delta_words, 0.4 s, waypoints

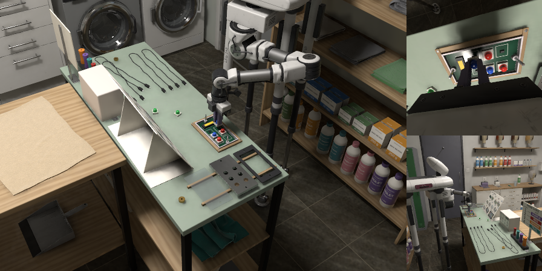R 83 1236 1446, -1 100 0, 56 1 -83, 15. Base. Camera 1287, 1 68 74, 100 -2 0

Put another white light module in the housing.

R right 1 down 27 away 2 tipnear 1 tipleft 1 close 14 B500500500
